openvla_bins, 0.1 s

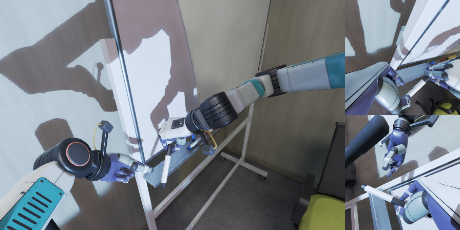R -7 107 527, -6 65 76, -98 -18 8, 0, tips 16 37 121, 16 63 122, 7 33 70, -8 28 64, -17 31 56. L -78 155 467, 86 35 37, 43 -14 -89, 12, tips 15 -26 122, 15 -70 123, 6 -36 87, -8 -32 79, -18 -32 70. Camera 1419, -7 -88 -47

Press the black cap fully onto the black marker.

131 128 133 118 134 134 1 128 128 128 128 128 128 128 128 128 128 128 128 128 128 128 128 128 128 128 128 128 33 128 128 128 128 128 128 128 128 128 128 128 128 128 128 128
